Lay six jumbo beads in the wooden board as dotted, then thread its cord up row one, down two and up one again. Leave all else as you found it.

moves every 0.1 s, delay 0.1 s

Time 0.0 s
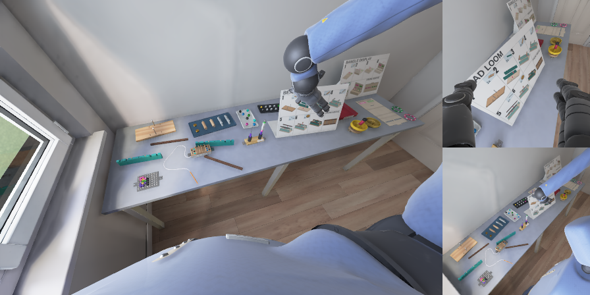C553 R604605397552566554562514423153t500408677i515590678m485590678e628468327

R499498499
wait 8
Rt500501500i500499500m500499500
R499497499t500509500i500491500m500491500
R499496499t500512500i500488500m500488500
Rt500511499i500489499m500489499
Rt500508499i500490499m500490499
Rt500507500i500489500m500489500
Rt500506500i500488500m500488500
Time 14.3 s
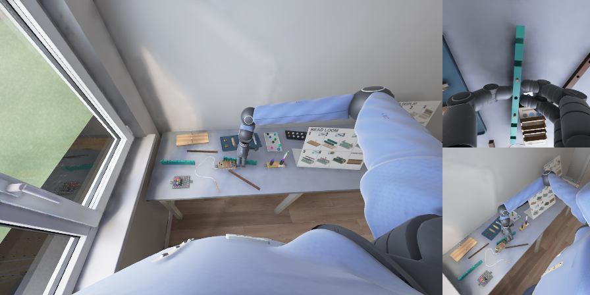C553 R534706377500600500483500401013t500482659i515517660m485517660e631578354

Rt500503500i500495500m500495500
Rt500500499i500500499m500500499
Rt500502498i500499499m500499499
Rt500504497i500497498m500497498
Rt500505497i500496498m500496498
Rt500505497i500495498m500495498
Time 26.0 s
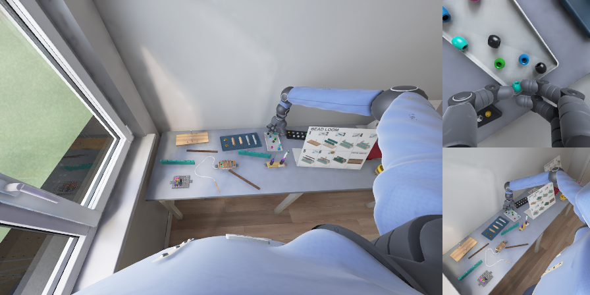C553 R606707440515598514432500573006t500484659i515516661m485510658e644573345

R494471494502498500500e508487496
R482471486505495501500e517488488
R470474477508492502500e523490482
R460480469510489502500e522495481
R455484466509488501500e517499484
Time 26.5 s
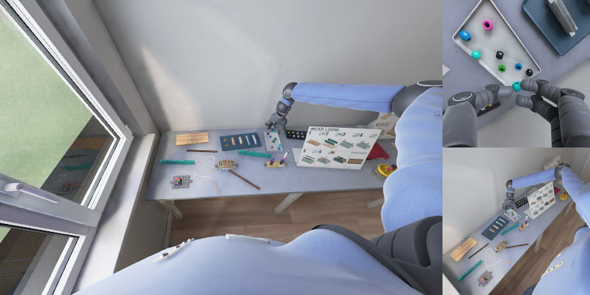C553 R597693434512596524426492567006t500484659i515516661m485510658e652566340

R451490464507488501500e510502490
R449495464505489501500e504504496
R450498463503489501500e500505500
R450498464502489501500e496504504
R451499465501489500500
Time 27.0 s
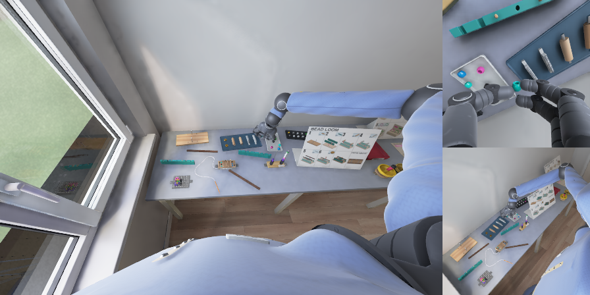C553 R571690415504593537414485548006t500484659i515516661m485510658e656566336

R450499465500490500500
R450500464499490501500e484507513
R451499465498489501500e483505514
R451499465497489500500e479506517
R450499464496489500500e475506519
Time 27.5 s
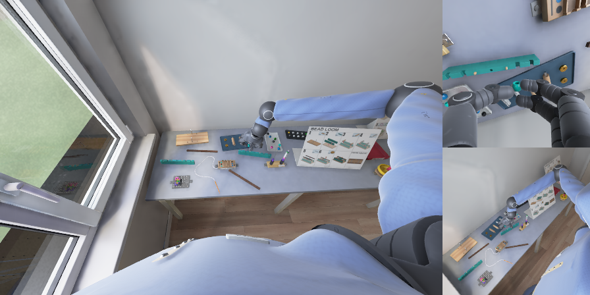C553 R545690397496593536406484531006t500484659i515516661m485510658e648568343

R450499464495489500500e473506520
R452499466494489501500e473506518
R451501466493489501500e470507519
R453502467493489501500e471509517
R460504472494490501500e475509513
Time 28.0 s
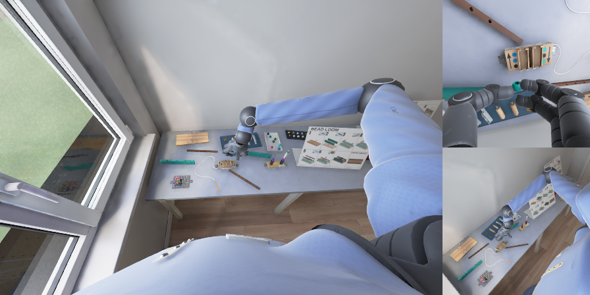C553 R519690378489596526402486513006t500484659i515516661m485510658e632571354

R468506478494492502500e480507509
R481509487e491510503
R493510494498498501500e497509499
R499506497e501507497
R500501499
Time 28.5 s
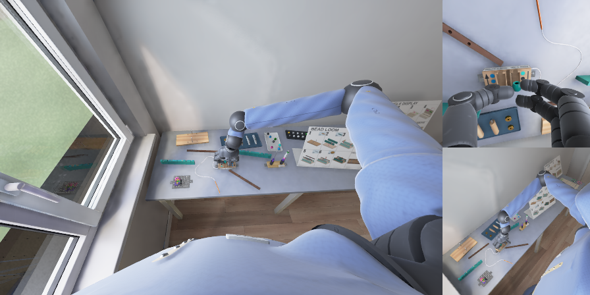C553 R508695370486597518401485504006t500484659i515516661m485510658e623576359

hold
hold
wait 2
R498504499498501497500
R497509499497501495500
R497511499497501496500
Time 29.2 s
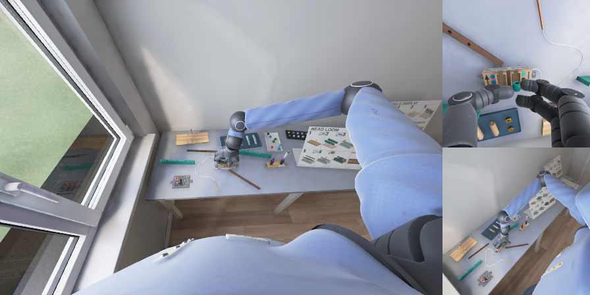C553 R507696370486598517401486504006t500484659i515516661m485510658e621576359

R498510498498501498500
R500507497
R500504496
hold
hold
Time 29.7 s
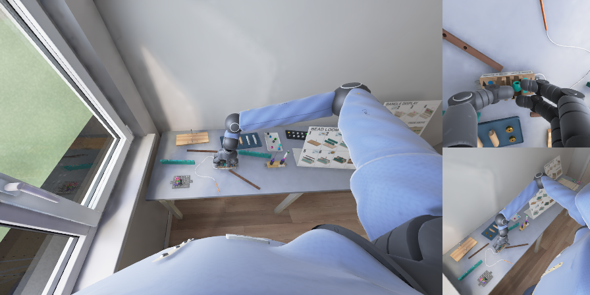C553 R507701369490599514401489506006t500484659i515516661m485510658e617579361

hold
Rt500502499i500496498
Rt500499500i500499500
Rt500498500i500502500m500502500
Rt500497500i500503500m500503500
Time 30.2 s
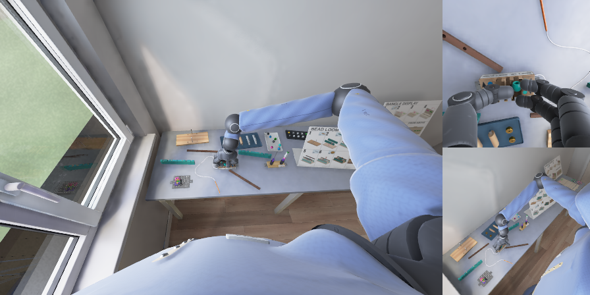C553 R507701369490599514401489506007t500484659i515516661m485510658e617579361

Rt500496500i500505500m500505500
Rt500496500m500506501
Ri500502500m500506502
Rm500505502
Ri500499499
